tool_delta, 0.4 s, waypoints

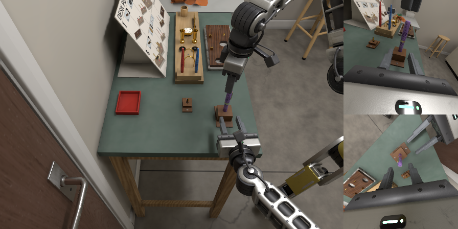R 170 533 506, 0 100 0, -44 0 -90, 40. L 174 631 440, -6 17 98, 100 0 6, 41. Base. Camera 1553, -1 80 59, 100 1 0

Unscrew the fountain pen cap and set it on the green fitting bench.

R501498560500500500500 L498502570500500500500 B500500500
